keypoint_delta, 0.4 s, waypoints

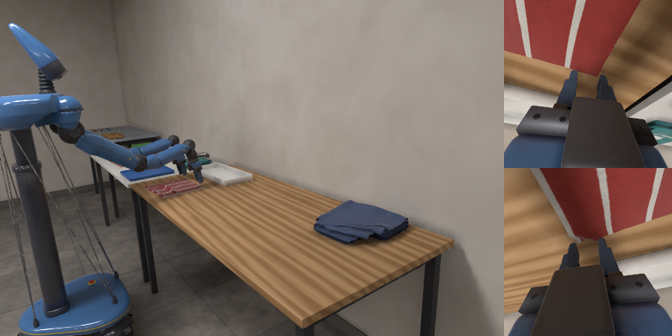R -349 577 2073, 18 98 13, -46 -4 89, 36. L -487 577 2263, 15 98 11, -68 2 74, 36. Base. Camera 628, -1 24 97, 100 5 0

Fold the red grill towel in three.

R503535505503499502504499502 L502535500503499504503499504 B500500500
